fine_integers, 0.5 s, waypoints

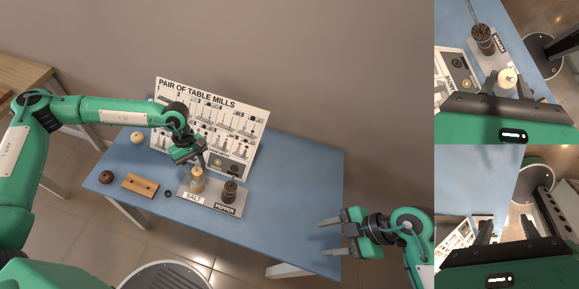R 483 -342 182, -22 45 -86, -90 -44 0, 60. L 508 70 137, -25 -44 -86, -87 49 0, 43. Base. Camera 242 -109 806, 50 21 -84, 45 -89 4
48260,-34218,18210,-23710,14790,6389,5972,50774,6958,13684,13390,-22991,3637,4270,0,0,0

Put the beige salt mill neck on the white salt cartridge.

48287,-34192,18201,-23714,14796,6392,5872,50813,6943,13660,13416,-23022,3656,5870,-6,20,-4
